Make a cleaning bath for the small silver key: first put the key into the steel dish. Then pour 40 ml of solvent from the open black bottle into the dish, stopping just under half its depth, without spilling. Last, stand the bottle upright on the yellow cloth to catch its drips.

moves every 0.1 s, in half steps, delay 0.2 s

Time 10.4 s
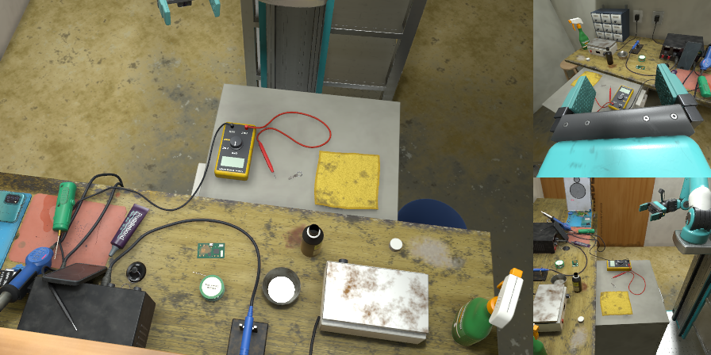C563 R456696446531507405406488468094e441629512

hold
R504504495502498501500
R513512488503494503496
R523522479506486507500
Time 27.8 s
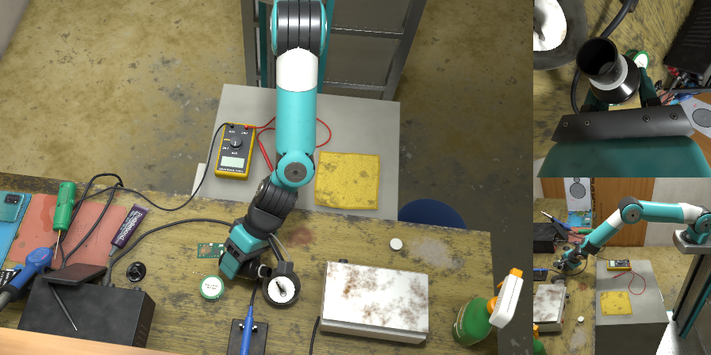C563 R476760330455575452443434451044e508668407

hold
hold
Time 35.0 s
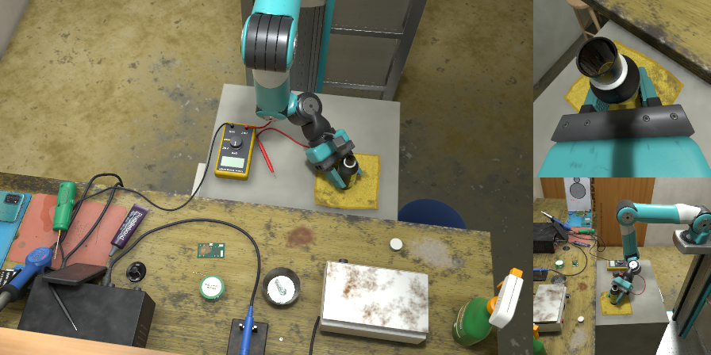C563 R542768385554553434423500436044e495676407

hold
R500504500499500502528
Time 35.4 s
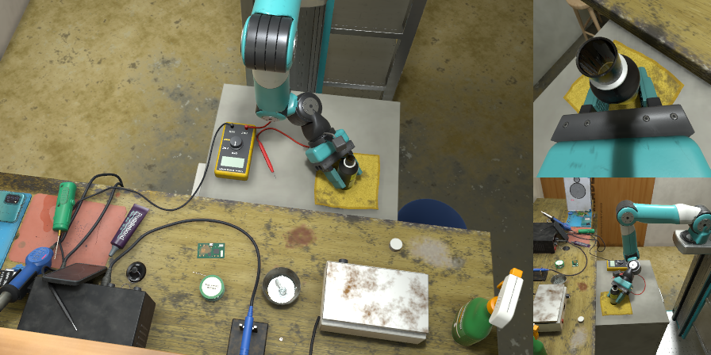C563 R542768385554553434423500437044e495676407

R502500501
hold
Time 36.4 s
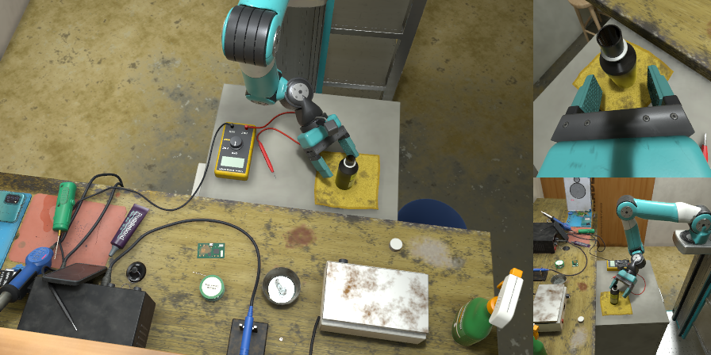C563 R536761393553553434423499437072e486673410

R477468528
R484480520
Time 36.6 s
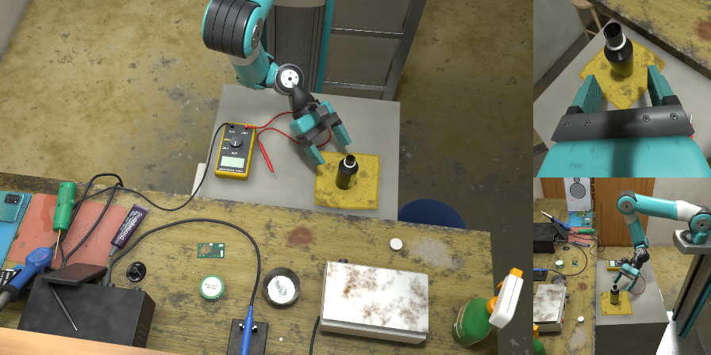C563 R531755398553553434423499437072e478670413

R492490510
hold
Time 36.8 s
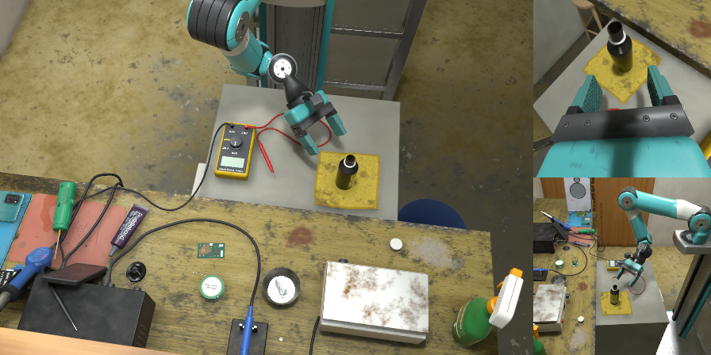C563 R528751401553553434423499437072e472668416

hold
hold
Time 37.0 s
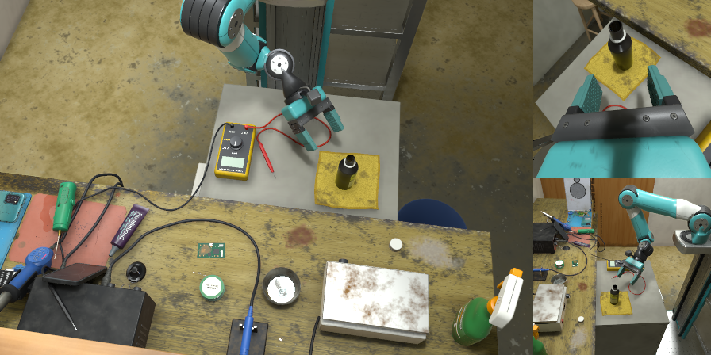C563 R527750403553553434423499437072e470667417

hold
hold
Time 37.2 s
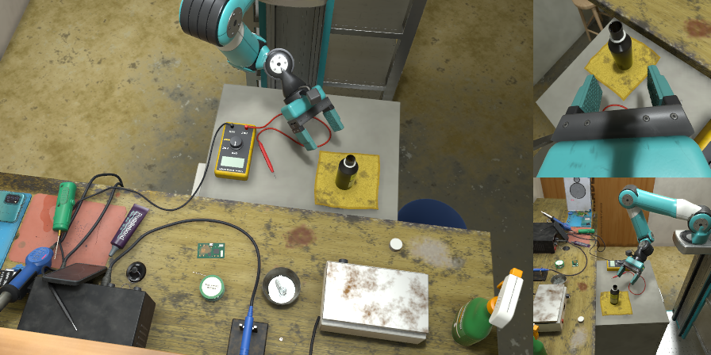C563 R527750403553553434423499437072e470667417

hold
hold
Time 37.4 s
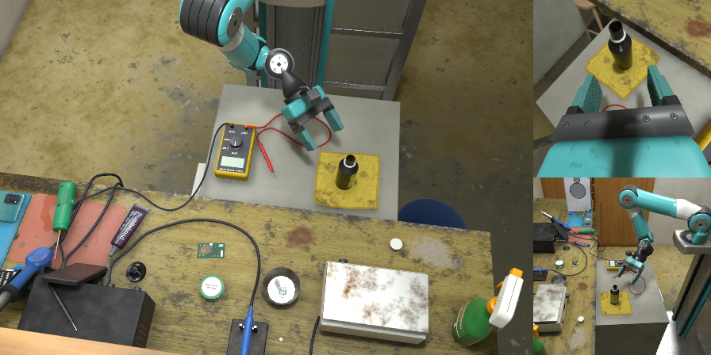C563 R527750403553553434423499437072e470667417

hold
hold
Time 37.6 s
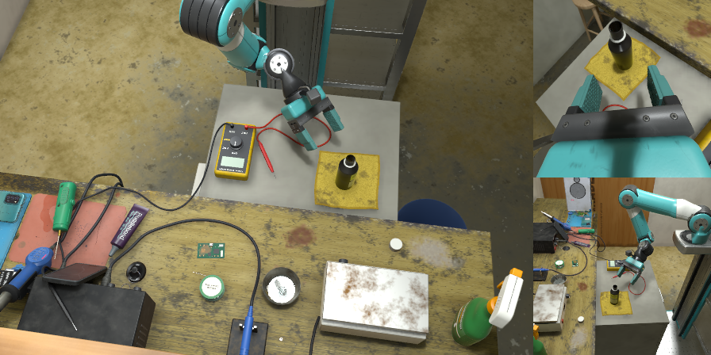C563 R527750403553553434423499437072e470667417

hold
hold
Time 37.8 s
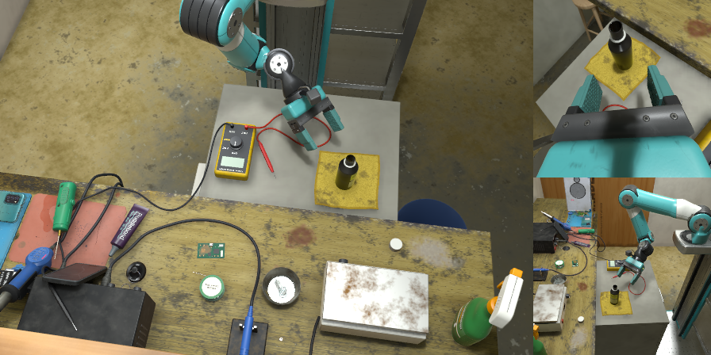C563 R527750403553553434423499437072e470667417

hold
hold
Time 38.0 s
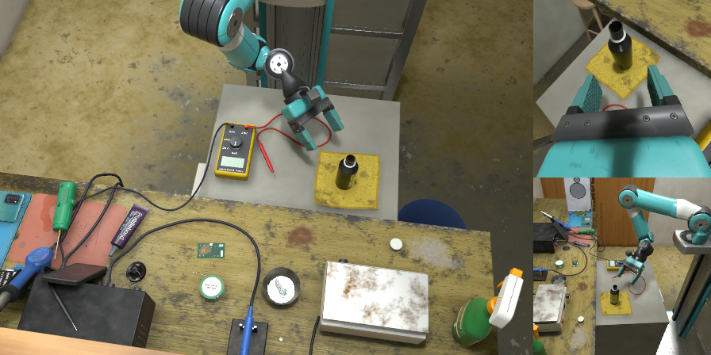C563 R527750403553553434423499437072e470667417

hold
hold
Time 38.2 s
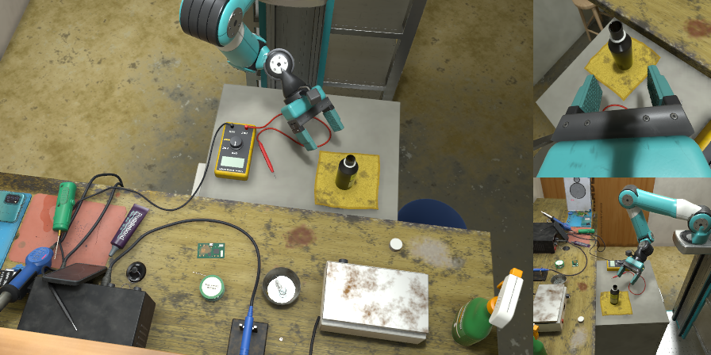C563 R527750403553553434423499437072e470667417

hold
hold
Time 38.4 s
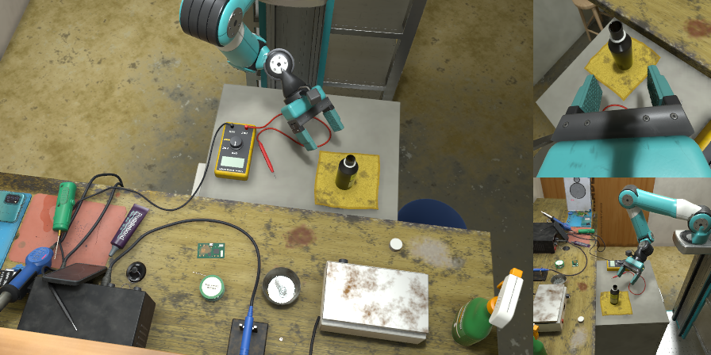C563 R527750403553553434423499437072e470667417

hold
hold
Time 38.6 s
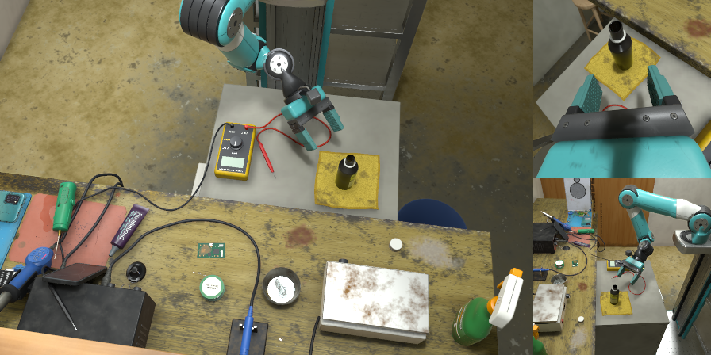C563 R527750403553553434423499437072e470667417

hold
hold
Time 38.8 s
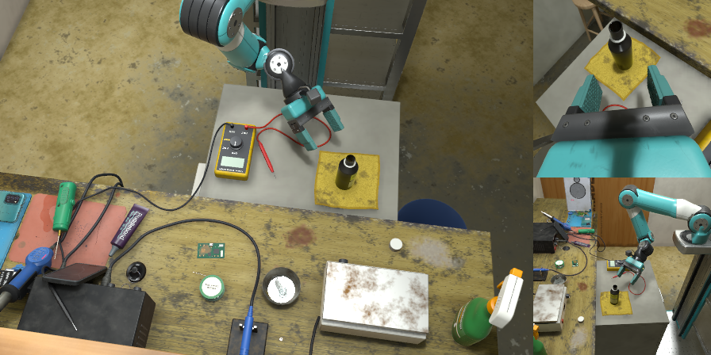C563 R527750403553553434423499437072e470667417

hold
hold
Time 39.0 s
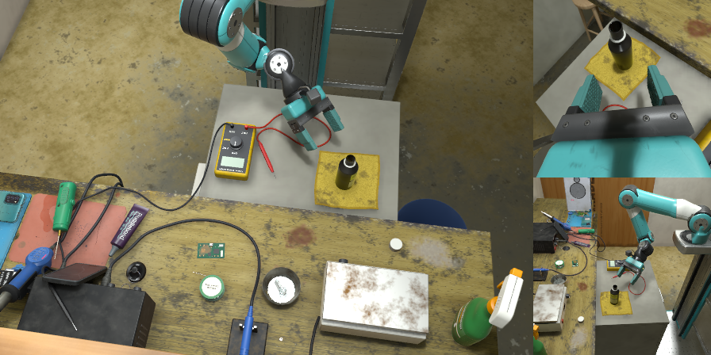C563 R527750403553553434423499437072e470667417

hold
hold
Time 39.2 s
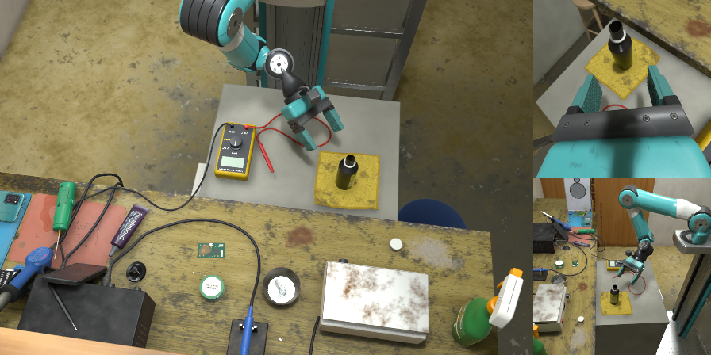C563 R527750403553553434423499437072e470667417

hold
hold
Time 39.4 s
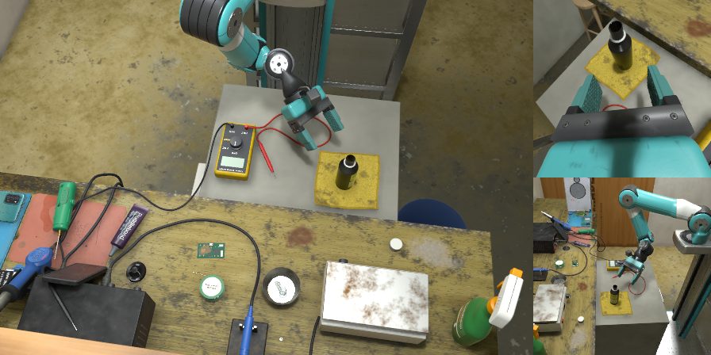C563 R527750403553553434423499437072e470667417

hold
hold
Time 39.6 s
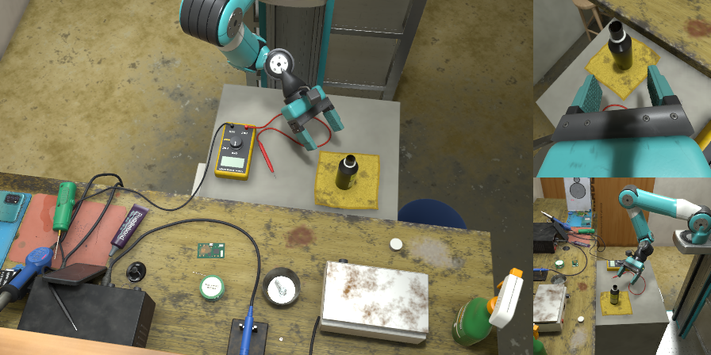C563 R527750403553553434423499437072e470667417

hold
hold
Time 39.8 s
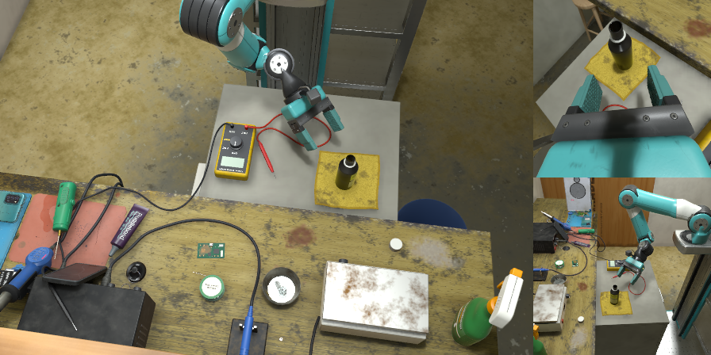C563 R527750403553553434423499437072e470667417

hold
hold
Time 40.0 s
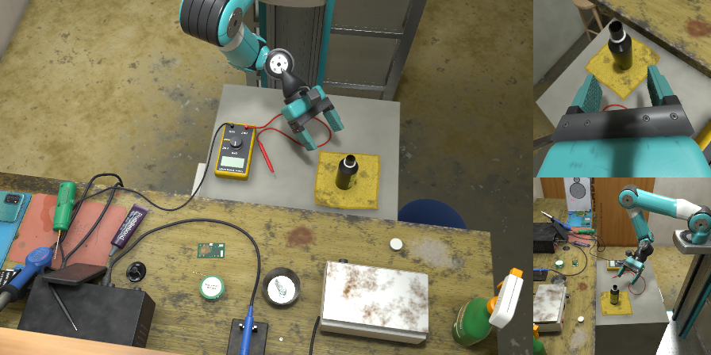C563 R527750403553553434423499437072e470667417

hold
hold
